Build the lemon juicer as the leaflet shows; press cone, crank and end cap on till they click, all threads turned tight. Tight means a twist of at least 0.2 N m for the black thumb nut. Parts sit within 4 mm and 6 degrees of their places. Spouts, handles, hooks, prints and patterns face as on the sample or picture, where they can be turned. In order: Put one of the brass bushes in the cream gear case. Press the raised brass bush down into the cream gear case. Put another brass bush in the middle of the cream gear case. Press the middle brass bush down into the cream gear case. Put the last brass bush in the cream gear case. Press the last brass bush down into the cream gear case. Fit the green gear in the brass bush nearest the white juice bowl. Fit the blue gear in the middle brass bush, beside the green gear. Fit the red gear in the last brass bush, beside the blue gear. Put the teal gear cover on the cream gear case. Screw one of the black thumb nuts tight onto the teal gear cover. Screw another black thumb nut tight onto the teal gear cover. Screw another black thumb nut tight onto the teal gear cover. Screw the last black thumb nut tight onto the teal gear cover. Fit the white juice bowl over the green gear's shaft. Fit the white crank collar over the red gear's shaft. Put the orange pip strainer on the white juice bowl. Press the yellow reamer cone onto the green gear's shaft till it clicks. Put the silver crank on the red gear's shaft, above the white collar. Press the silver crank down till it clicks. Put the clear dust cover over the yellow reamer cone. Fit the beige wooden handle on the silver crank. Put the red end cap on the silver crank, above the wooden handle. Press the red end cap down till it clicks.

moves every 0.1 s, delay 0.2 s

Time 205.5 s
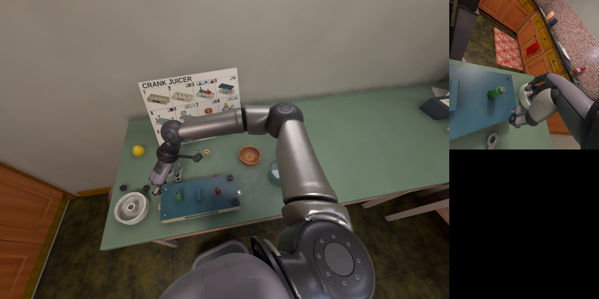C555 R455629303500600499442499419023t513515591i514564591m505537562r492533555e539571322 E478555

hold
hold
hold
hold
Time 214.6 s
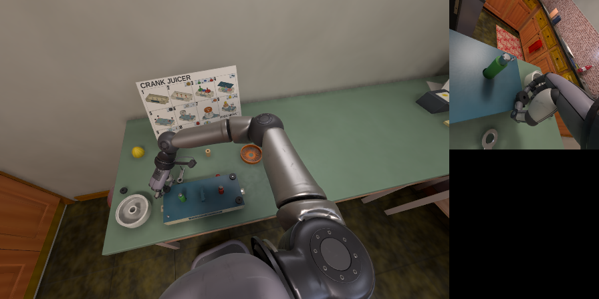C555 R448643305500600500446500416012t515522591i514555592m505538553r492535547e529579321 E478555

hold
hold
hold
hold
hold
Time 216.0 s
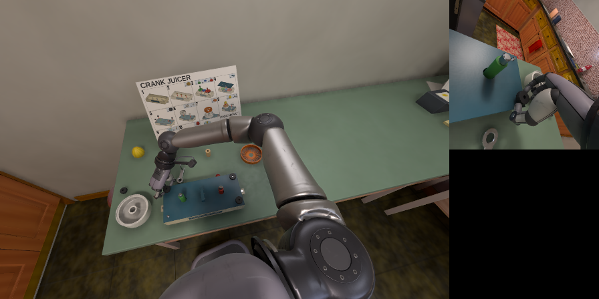C555 R449643305500600500446500416019t514517591i515559592m505538553r492535547e529579321 E478555

R486499498m500499506r500498505
R478500495m500499506r500499505
R495500485m500500504r500500504
R520500478i500500499
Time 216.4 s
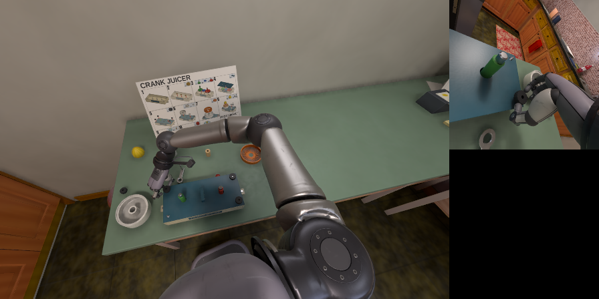C555 R445643304500600500446500416018t514518591i514560592m505536559r492533552e525579320 E478555

R536499489
R534500505t507503498
R504499523t505504497e501505500
R474500531t501501499m500500501e475511496
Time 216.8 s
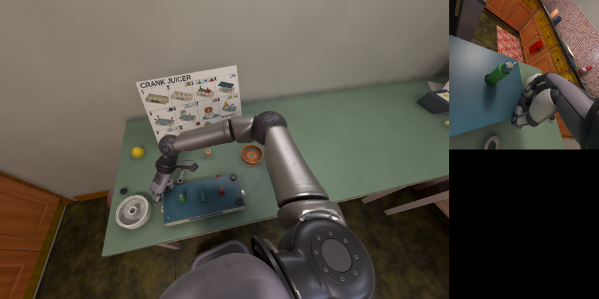C555 R453643302500600500447500415019t513517591i514560591m505537561r492534555e533577321 E478555

R460501512r500500501
R465501493i499496500
R496502471t499500501i500496500
R526499467
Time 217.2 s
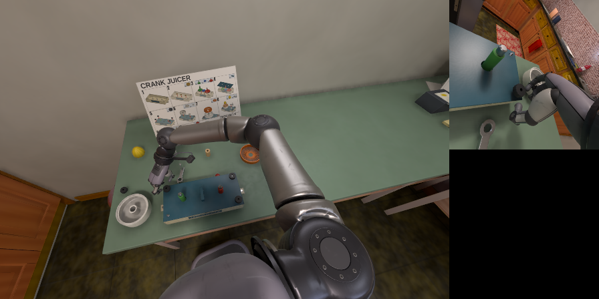C555 R444644307500600500447500415018t514519590i514561591m505537562r492534555e525580320 E478555

R540498487
R536500507t508502500
R505499523t510504499
R474500530t503501499i500501500e473508497
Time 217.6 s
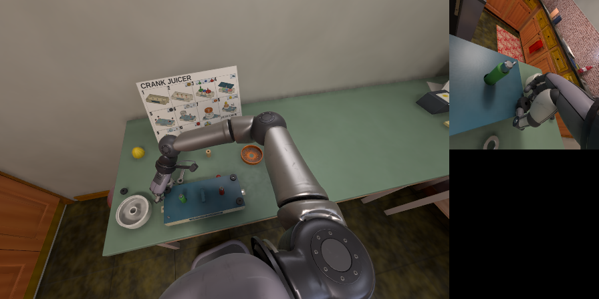C555 R453644302500600500447500415018t512517591i514560592m505537562r492534555e533578321 E478555

R460501511t500500499e463509495
R462501494
R495501473t499500500i499496499
R526499468
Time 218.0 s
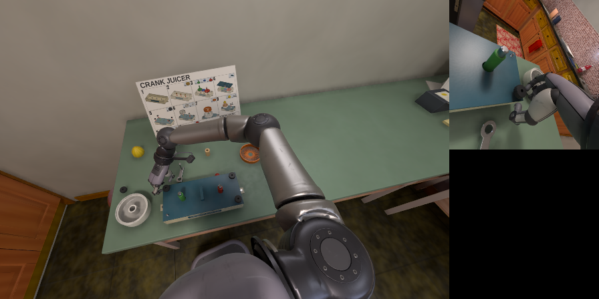C555 R444644307501600500447500415018t514518590i514562592m505537562r492534555e525579320 E478555

R540498487
R536499506t508502500
R504499523t508504499e501505500
R473499530t502501499e475511496
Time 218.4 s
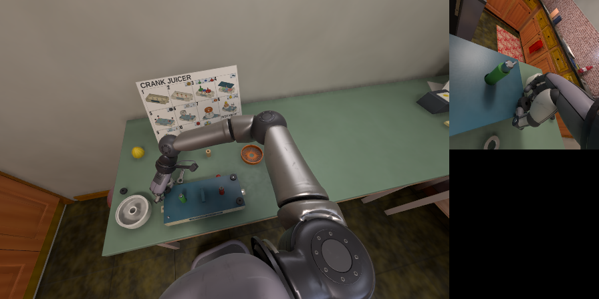C555 R453644302500600500447500415018t512517591i514560592m505537562r492534555e533577321 E478555

R460501511e463509495
R464501494t499500500i499497500
R496502473i500496499
R526499468i500499500
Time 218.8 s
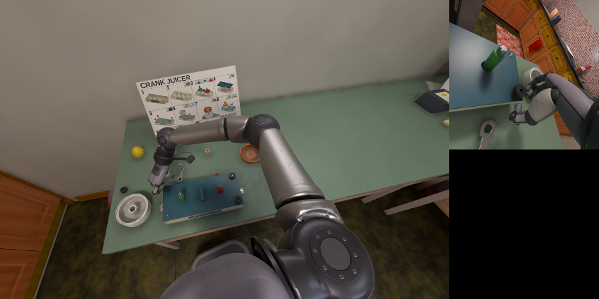C555 R444644307501600500447500415018t514519590i514561592m505537562r492534555e525579320 E478555

R540498487
R535499506t508502500
R504499522t509503498
R474500530t502501499e475511496
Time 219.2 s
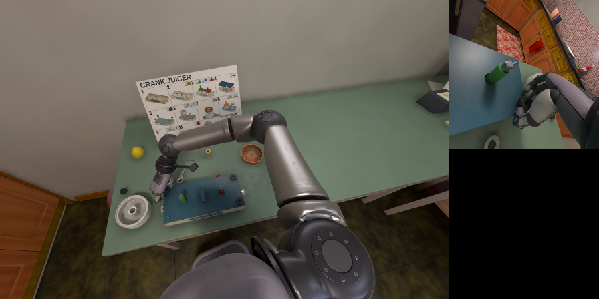C555 R453643302500600500447500415018t512518591i514560592m505537562r492534555e533576321 E478555

R460501511
R464501494
R496502472
R526499467
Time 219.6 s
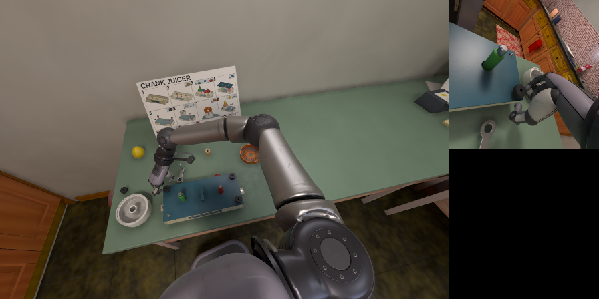C555 R444644307501600500447500415017t515519590i514561592m505537562r492534555e524580320 E478555

R540498487
R536499506
R506499521t510502499
R474499529t503501500e473510497
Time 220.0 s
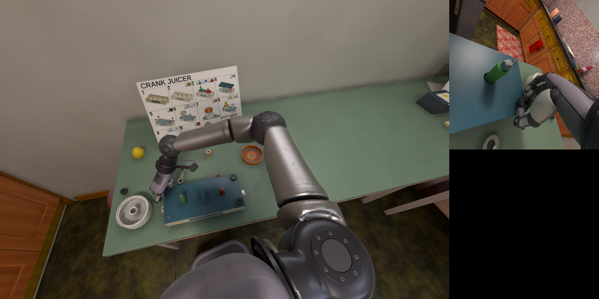C555 R453644302500600500447500415018t512518591i514560592m505537562r492534555e533577321 E478555

R460501511t500501500e463510495
R464502494t499500500
R496502473
R526500468
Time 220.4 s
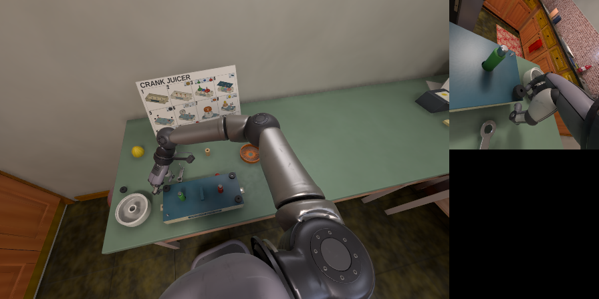C555 R444644307500600500447500415017t515519590i514561592m505537562r492534555e525579320 E478555

R539498487
R535499506
R504499523t508504499
R474499530t502501500
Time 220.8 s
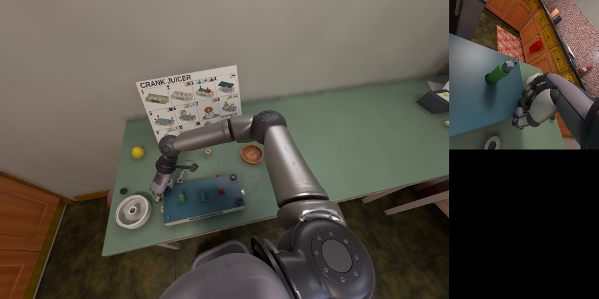C555 R453644302500600500447500415019t513517591i514560592m505537562r492534555e532576321 E478555

R460500511e463509495
R464501494t499500500e472506495
R496502472
R527499467
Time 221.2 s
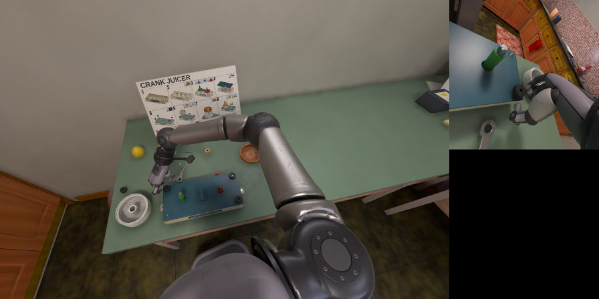C555 R444644307501600500447500415018t515519591i514561592m505537562r492534555e524579320 E478555

R540498486
R535499506t508502499
R504499524t508504498
R473500531t502501500
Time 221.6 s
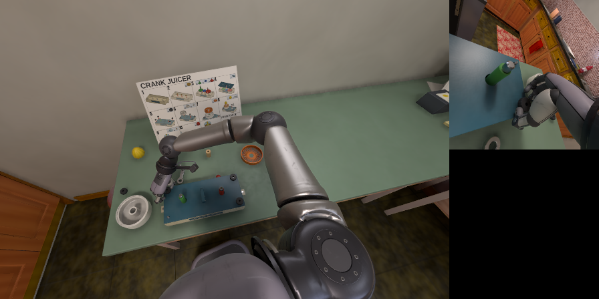C555 R453644303500600500447500415018t514518591i514560592m505537562r492534555e532577322 E478555

R460501511
R464501494t499500500e473504495
R496502472
R526499468
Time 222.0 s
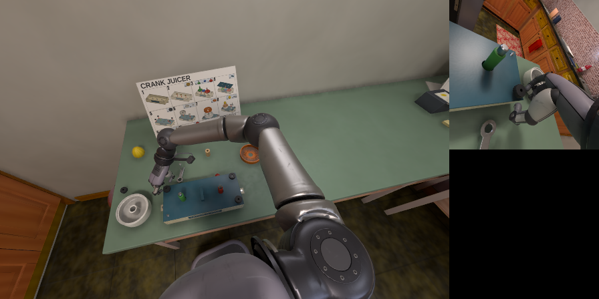C555 R444645307501600500447500415018t515518591i514561592m505537562r492534555e524579320 E478555

R540498487
R535499506t508502500
R505499523t508504499
R474500530t502501500
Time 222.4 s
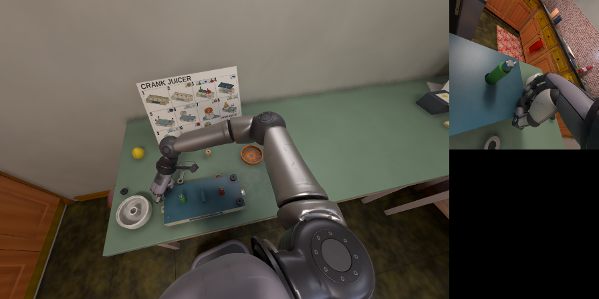C555 R453645302500600500447500415019t513517591i514560592m505537562r492534555e532577321 E478555

R460501511e463509495
R463501494t499500500i499497500
R495502473i500496499
R526499468
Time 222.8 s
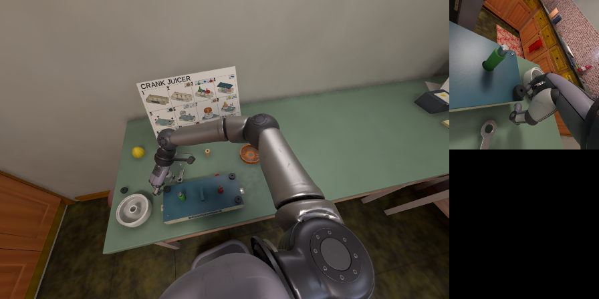C555 R444645307501600500447500415018t515519591i514561592m505537562r492534555e524579320 E478555

R540498486
R536499505
R508499520t509504498i500501500
R482500526t502501499
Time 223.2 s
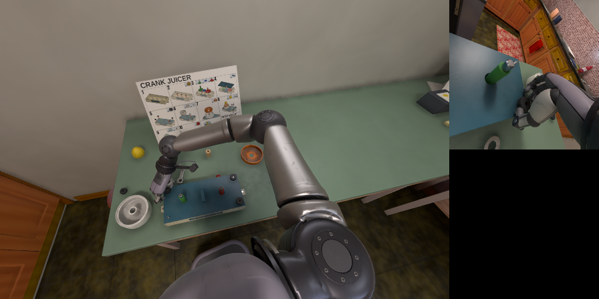C555 R453644301500600500447500415018t512517591i514560591m505537562r492534555e532576321 E478555

R477501512e479508498
R484500501
R492501496i497496500
R498501493
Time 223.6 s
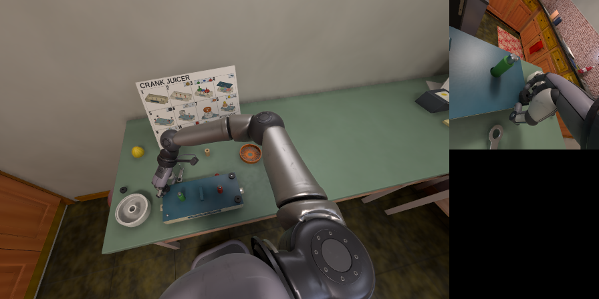C555 R449643307500600500447500415019t514519590i515563592m505537562r492534555e528577322 E478555

hold
hold
Ri500500499
hold
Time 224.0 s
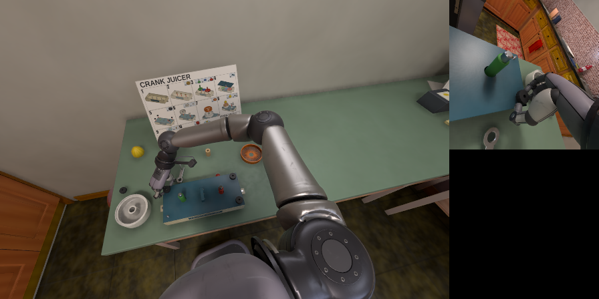C555 R449643305500600500446500416017t514518590i514560592m505537562r492534555e528577321 E478555

hold
R500499498
R498499498
R486499497
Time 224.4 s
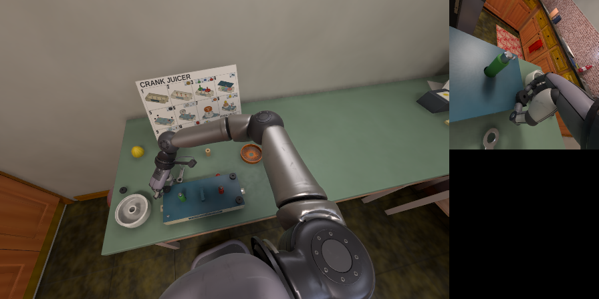C555 R449643305500600500447500416017t514519590i514560591m505537562r492534555e528577321 E478555

R477499495
R494499485
R519499477t499501500
R536499488t500503499e536497504
